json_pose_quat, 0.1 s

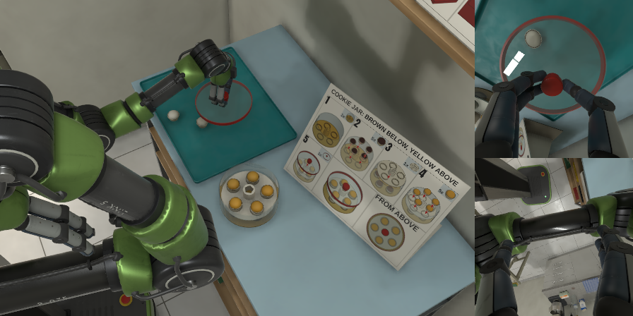R 276 -196 1496, 0 0 -100, 100 0 0, 126, tips 0 -75 146, 12 74 147, -12 74 147. L 597 468 934, 0 1 -100, 55 84 1, 21, tips 0 19 144, 12 -19 146, -12 -19 146. Base. Camera 501 -460 2037, 8 54 -84, 99 -17 -2
{"right": {"position": [0.276, -0.196, 1.496], "rotation": [0.001, -0.707, -0.707, 0.002], "gripper": 0.126, "thumb": [0.000, -0.075, 0.146], "index": [0.012, 0.074, 0.147], "middle": [-0.012, 0.074, 0.147]}, "left": {"position": [0.597, 0.468, 0.934], "rotation": [0.000, 0.287, 0.958, 0.004], "gripper": 0.021, "thumb": [0.000, 0.019, 0.144], "index": [0.012, -0.019, 0.146], "middle": [-0.012, -0.019, 0.146]}, "base": [0.000, 0.000, 0.000]}

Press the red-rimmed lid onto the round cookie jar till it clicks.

{"right": {"position": [0.276, -0.197, 1.496]}, "left": {"position": [0.602, 0.399, 0.943], "rotation": [-0.001, 0.281, 0.960, -0.001], "gripper": 0.007, "thumb": [0.000, 0.001, 0.136], "index": [0.012, -0.005, 0.141], "middle": [-0.012, -0.005, 0.141]}}
